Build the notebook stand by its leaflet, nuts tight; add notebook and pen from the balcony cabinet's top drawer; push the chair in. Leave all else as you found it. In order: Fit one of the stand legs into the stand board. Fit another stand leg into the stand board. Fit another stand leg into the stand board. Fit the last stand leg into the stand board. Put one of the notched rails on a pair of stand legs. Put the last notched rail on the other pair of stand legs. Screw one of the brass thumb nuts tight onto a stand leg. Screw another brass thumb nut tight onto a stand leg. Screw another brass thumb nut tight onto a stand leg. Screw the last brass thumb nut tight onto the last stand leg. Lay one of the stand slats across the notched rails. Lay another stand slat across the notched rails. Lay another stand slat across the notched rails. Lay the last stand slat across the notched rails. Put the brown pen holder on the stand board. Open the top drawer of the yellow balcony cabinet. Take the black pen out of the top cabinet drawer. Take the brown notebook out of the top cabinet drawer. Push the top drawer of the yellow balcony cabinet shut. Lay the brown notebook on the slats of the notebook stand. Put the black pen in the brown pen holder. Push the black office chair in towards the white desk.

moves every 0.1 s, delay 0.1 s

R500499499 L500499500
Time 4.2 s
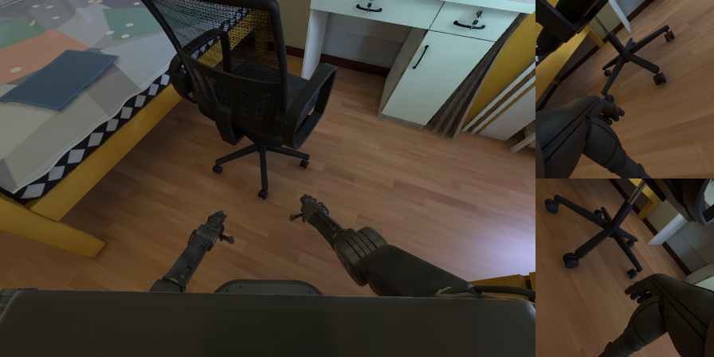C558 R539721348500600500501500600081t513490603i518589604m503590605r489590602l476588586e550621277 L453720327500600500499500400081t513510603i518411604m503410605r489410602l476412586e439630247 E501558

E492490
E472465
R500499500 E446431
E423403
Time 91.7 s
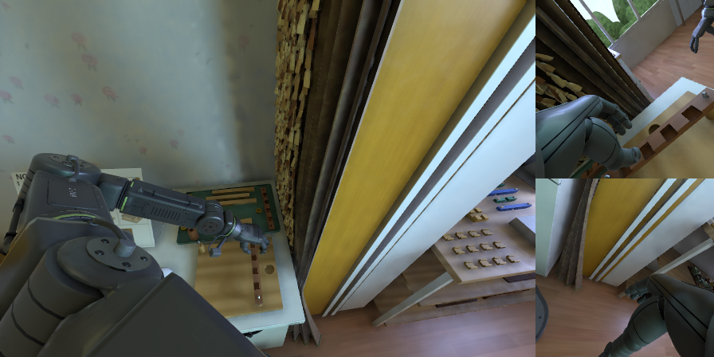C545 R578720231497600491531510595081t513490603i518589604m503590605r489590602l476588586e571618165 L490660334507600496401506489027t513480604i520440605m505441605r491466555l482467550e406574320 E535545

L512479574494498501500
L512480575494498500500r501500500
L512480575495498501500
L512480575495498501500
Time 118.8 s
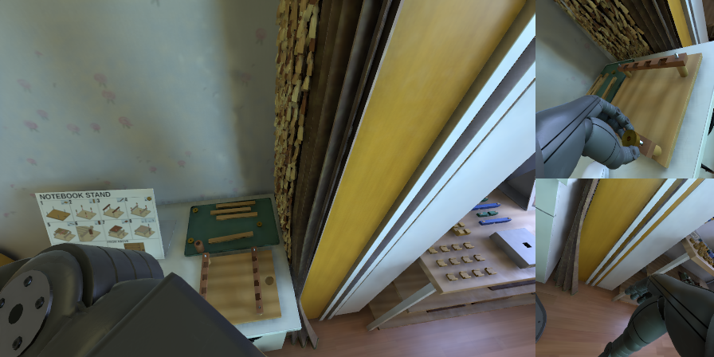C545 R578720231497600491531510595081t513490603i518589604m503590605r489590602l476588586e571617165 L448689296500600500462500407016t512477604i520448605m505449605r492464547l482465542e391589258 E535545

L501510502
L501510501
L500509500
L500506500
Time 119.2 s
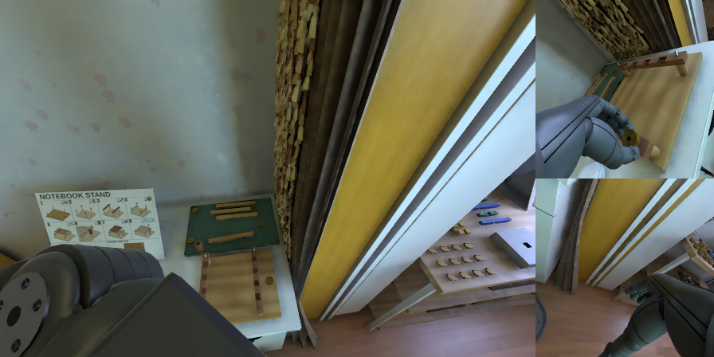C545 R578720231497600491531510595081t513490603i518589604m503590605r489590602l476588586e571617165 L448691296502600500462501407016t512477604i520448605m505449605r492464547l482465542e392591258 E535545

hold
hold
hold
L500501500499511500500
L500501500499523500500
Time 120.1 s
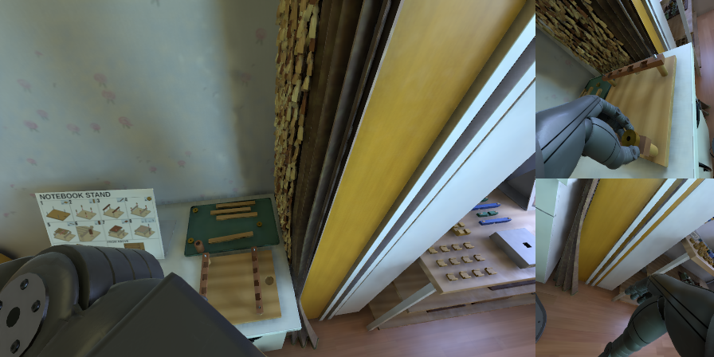C545 R578720231497600491531510595081t513490603i518589604m503590605r489590602l476588586e571617165 L448693296502600500436501423016t513477604i520448605m505450605r492464547l482465542e390589265 E535545

L500501499499557500500
L500501499500559501500e503502525
L499501499500560501500
L499501499500559501500
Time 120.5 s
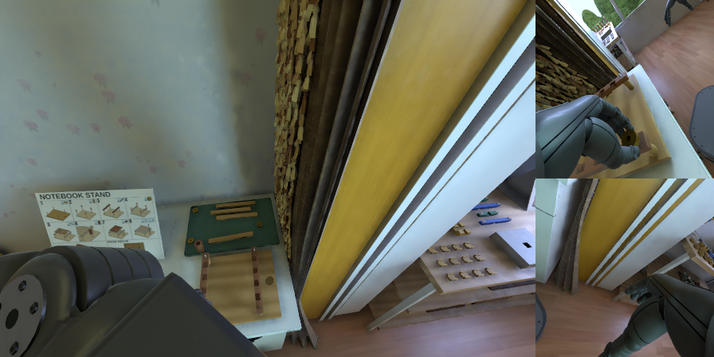C545 R578720231497600491531510595081t513490603i518589604m503590605r489590602l476588586e571617165 L448693296501600499404501472016t513477604i520448605m505450605r492464547l482465542e389587274 E535545

L499501499500558500500
L499501499499556500500
L498501499499555500500
L498501500499555501500
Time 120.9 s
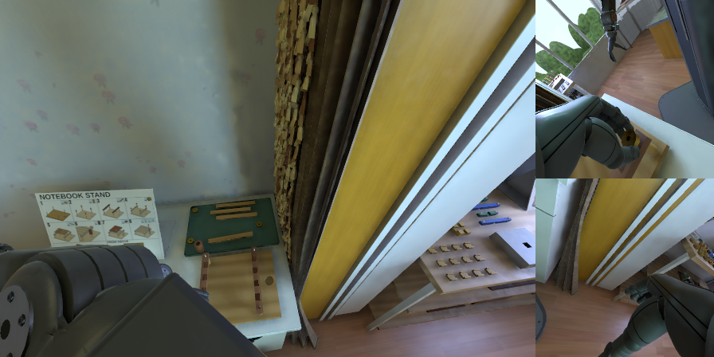C545 R578720231497600491531510595081t513490603i518589604m503590605r489590602l476588586e571617165 L448693296500600499406501534016t513478604i520448605m505450605r492464547l482465542e392589284 E535545

L498501500500556501500
L498501500500558501500
L497501500500559500500t501483495i499510497m500505498
L497501500500561500500
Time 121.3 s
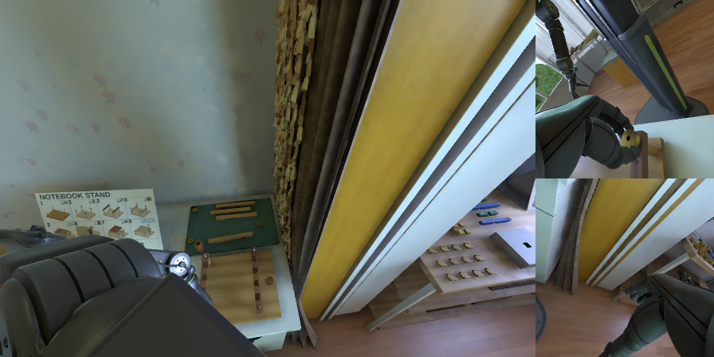C545 R578720231497600491531510595081t513490603i518589604m503590605r489590602l476588586e571617165 L448693295499600499441500581016t513477604i520448605m505450605r492464547l482465542e396592294 E535545

L498501501500563501500
L498501501500563501500e526516525
L498501501500557501500e525510528
L498501502500546501500e522505527
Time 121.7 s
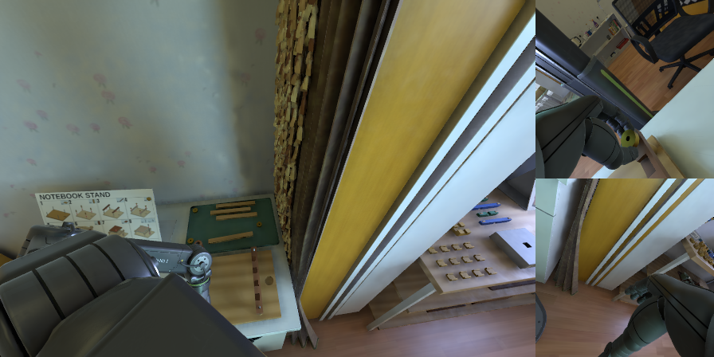C545 R578720231497600491531510595081t513490603i518589604m503590605r489590602l476588586e571617165 L448693295499600500503500600016t511477604i520448605m505449605r492464547l482465542e403598300 E535545

L498501502500530501500
hold
L498501502500507500500t504484496
hold
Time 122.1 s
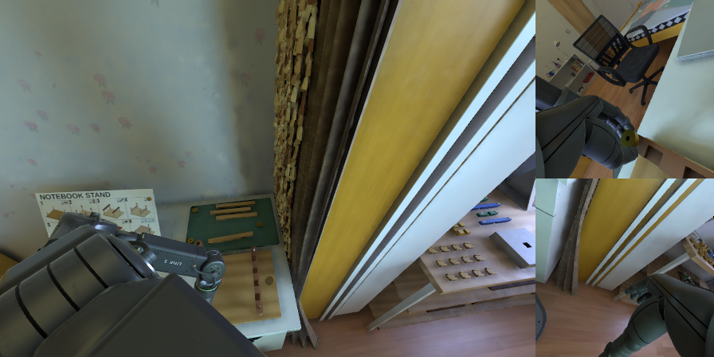C545 R578720231497600491531510595081t513490603i518589604m503590605r489590602l476588586e570618165 L448693295498600501541500591016t510477604i520448605m505448605r492464547l482465542e408600307 E535545

hold
hold
L499502501500498500500t504488497i498508498m500505498
L499502501500494500500t501496499i499503499m500502499e500496505
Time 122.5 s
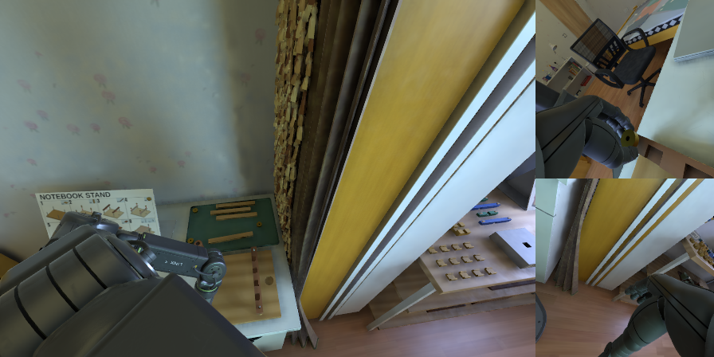C545 R578720231497600491531510595081t513490603i518589604m503590605r489590602l476588586e570618165 L448693295498600500544500590016t511477604i520448605m505448605r492464547l482465542e408600307 E535545

L498502501500485500500t500501500i500499500m500499500
L498501501500474500500t500501500m500499500
L499501501500457500500t501502500i500498500m500498500
L499500501500443500500t501502500i500498500m500498500
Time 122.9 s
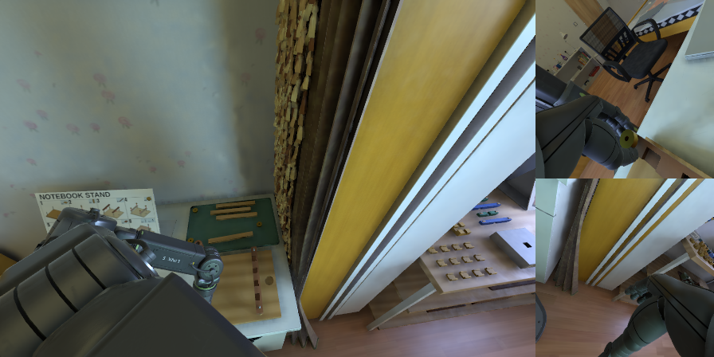C545 R578720231497600491531510595081t513490603i518589604m503590605r489590602l476588586e571617164 L448693295498600500528500596020t510479604i520446606m505446606r492464547l482465542e408598308 E535545

L499500501500434500500t501505500i500493500m500493500r500501501l500501501
L499500501500431500500t501506500i500493500m500492500l501502502
L500499501500433500500t502503500m500494500r500500504l500501503
L500499501501435500500m500498500r500501504l501502504
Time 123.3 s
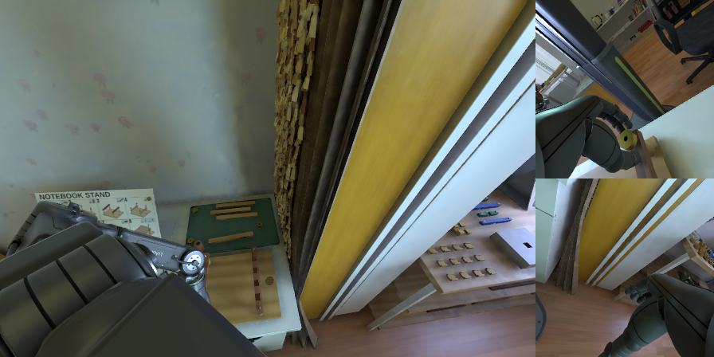C545 R578720231497600491531510595081t513490603i518589604m503590605r489590602l476588586e571617164 L448693295498600498461501592032t511484604i520440606m506439606r492465548l482466544e402591306 E535545

L499499502501439500500t501499500r500501506l500501505
L499500501501443500500
L499500501500447500500r500500504
L499501500500450500500r500500502l500500501
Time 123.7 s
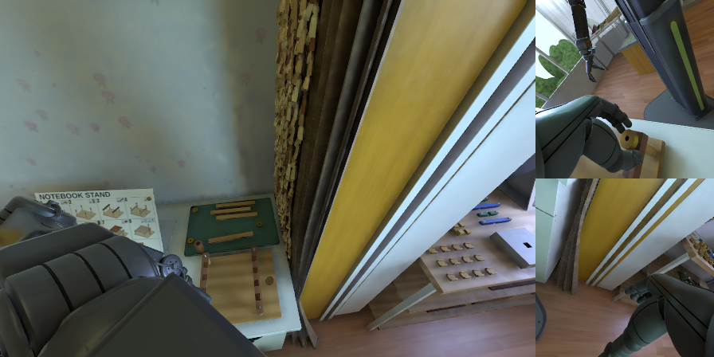C545 R578720231497600491531510595081t513490603i518589604m503590605r489590602l476588586e571617164 L448693295500600498413501550033t512483604i520438606m506438606r492466554l482467549e397585303 E535545

L498501500500452500500l501500501
L498501500501453501500
L497500500501453501500
L498499500501451501500
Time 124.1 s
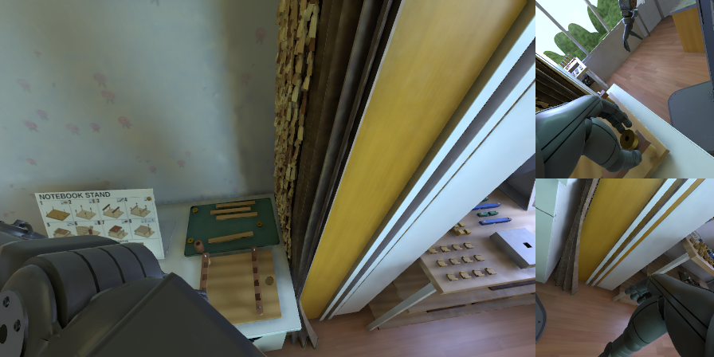C545 R578720231497600491531510595081t513490603i518589604m503590605r489590602l476588586e571617164 L449693295501600497400501501032t512483604i520438606m506438606r492466555l482467550e392585292 E535545

L497499500501446501500
L498499500500441501500
L497500499500434501500
L498500499500429500500
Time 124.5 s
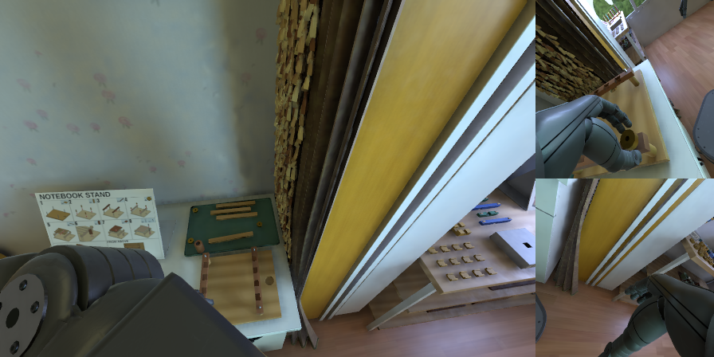C545 R578720231497600491531510595081t513490603i518589604m503590605r489590602l476588586e571617164 L449693296502600498416500446032t512483604i520438606m506438606r492466555l483467550e390588269 E535545

L498500499501425500500e558533382
L498499499501424501500
L499500498500424501500e581534415
L499500498499426501500e573532444
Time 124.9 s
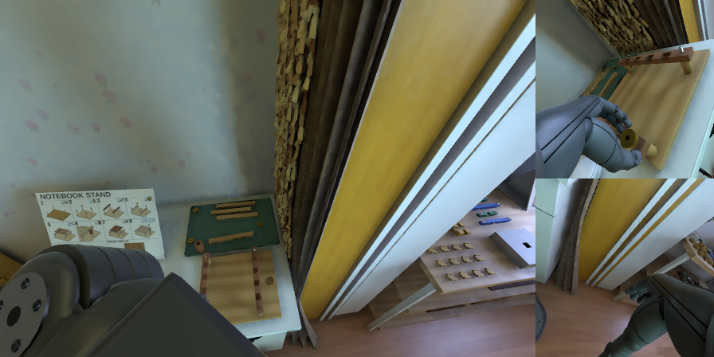C545 R578720231497600491531510595081t513490603i518589604m503590605r489590602l476588586e571618165 L448693296503600500478501402032t512483604i520438606m506438606r492466555l483467550e403598236 E535545

L500500499500429501500e558530472
L500499500500431501500e545530493
L500499501501434501500e535531507
L500499501500438501500e533531513
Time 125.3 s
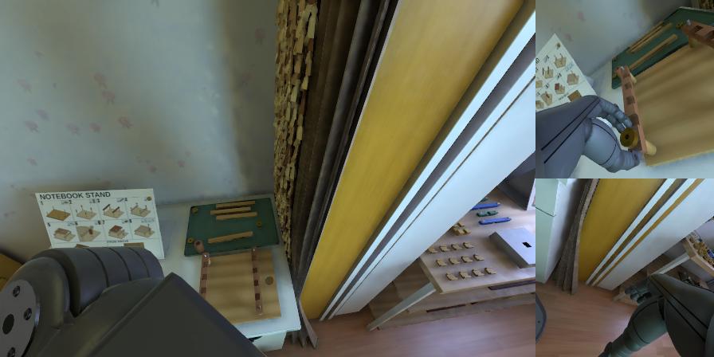C545 R578720231497600491531510595081t513490603i518589604m503590605r489590602l476588586e571617165 L447693296503600501552499414032t512483604i520438606m506438606r492466555l483467550e422607222 E535545

L500499501500447501500e529528514
L501499500500458501500e521523515
L501500500500473501500
L501500500499485501500
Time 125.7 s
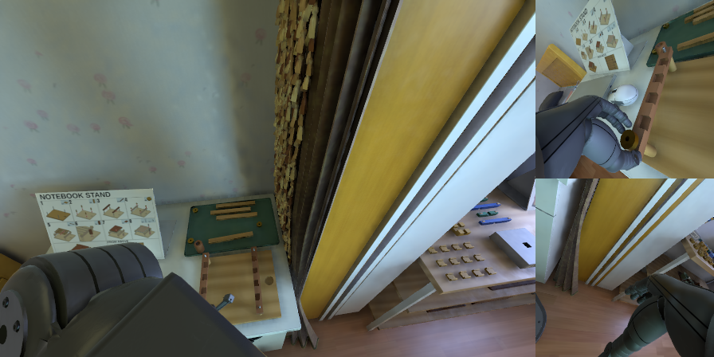C545 R578720231497600491531510595081t513490603i518589604m503590605r489590602l476588586e571617165 L447693296502600502589500455032t512483604i520438606m506438606r492466555l483467550e431615226 E535545

hold
hold
hold
L499500500500500500500
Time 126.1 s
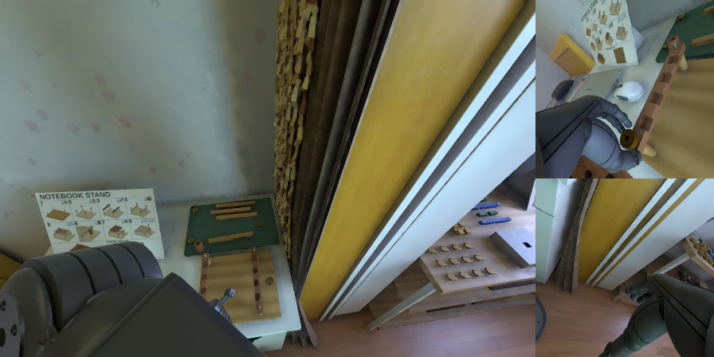C545 R578720231497600491531510595081t513490603i518589604m503590605r489590602l476588586e571617165 L448693296501600502593500463032t512483604i520438606m506438606r492466555l483467550e433618227 E535545

Lt500497500i500504500m500504500
L499500500499501500500t500492500i500506500m500506500
L499499501498502501500i500506500
L499499501498503501500t500496500i500506500m500506500
L499500501499504500500t500499499i500502499m500501499
